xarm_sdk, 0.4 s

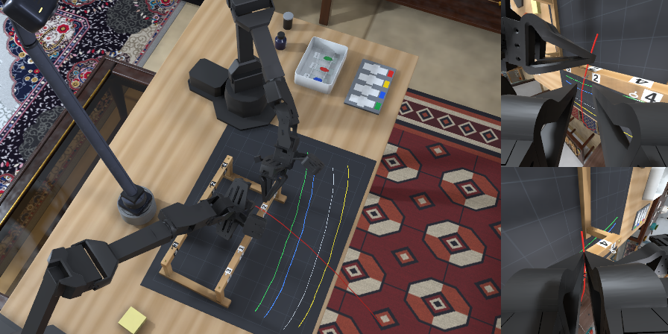R 292 128 110, 22 67 -70, -7 73 68, 0. L 320 155 138, 15 -68 -72, 0 73 -69, 18. Camera 648 -474 1469, -27 44 -86, 85 52 0
right.set_servo_cartesian([291.8, 127.8, 110.3, 136.1, 11.9, 173.9])
right.set_gripper_position(0)
left.set_servo_cartesian([319.9, 155.0, 137.8, -136.3, 5.9, -174.1])
left.set_gripper_position(232)

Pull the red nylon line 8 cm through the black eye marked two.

right.set_servo_cartesian([245.0, 120.9, 118.9, 140.5, 6.3, 180.3])
left.set_servo_cartesian([298.1, 152.4, 138.2, -140.7, 4.2, -172.3])
